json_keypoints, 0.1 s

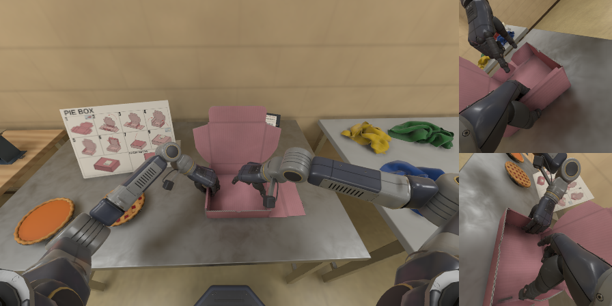R 449 -68 96, 13 -6 -99, 46 89 1, 71, tips 15 -11 123, 15 105 123, 7 43 74, -10 41 64, -21 40 58. L 477 87 20, 0 -3 -100, 11 99 -3, 3, tips 15 -42 122, 20 -61 125, 3 -60 124, -12 -58 121, -27 -59 108. Base. Head 0 45. Camera 115 0 612, 71 0 -71, 0 -100 0
{"right": {"points": [432.7, -60.3, 215.0, 427.9, -107.9, 96.0, 469.6, -27.5, 96.7], "thumb": [15.2, -11.4, 122.8], "index": [14.8, 105.2, 123.5], "middle": [6.6, 43.1, 73.6], "ring": [-9.8, 40.8, 63.8], "little": [-21.3, 39.7, 58.4]}, "left": {"points": [476.9, 90.1, 139.7, 478.0, 98.4, 19.5, 475.4, 75.8, 20.1], "thumb": [15.3, -42.4, 121.9], "index": [19.9, -60.7, 125.2], "middle": [3.5, -59.5, 123.8], "ring": [-12.1, -57.9, 120.8], "little": [-26.8, -59.4, 108.3]}, "base": [0.0, 0.0, 0.000], "head": [0.000, 0.785]}

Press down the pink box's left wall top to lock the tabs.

{"right": {"points": [415.1, -34.6, 216.9, 399.2, -79.6, 97.7, 454.0, -6.7, 97.8], "thumb": [15.7, -11.7, 122.9], "index": [14.8, 105.4, 123.4], "middle": [6.6, 43.1, 73.7], "ring": [-9.8, 40.8, 65.1], "little": [-21.4, 39.7, 59.3]}, "left": {"points": [477.1, 90.0, 138.1, 478.1, 97.6, 17.9, 475.9, 77.7, 18.3], "thumb": [20.7, -77.0, 100.1], "index": [19.8, -35.4, 114.0], "middle": [4.4, -51.7, 120.3], "ring": [-11.9, -54.0, 119.2], "little": [-26.4, -59.1, 108.2]}, "base": [0.1, 0.1, 0.000]}
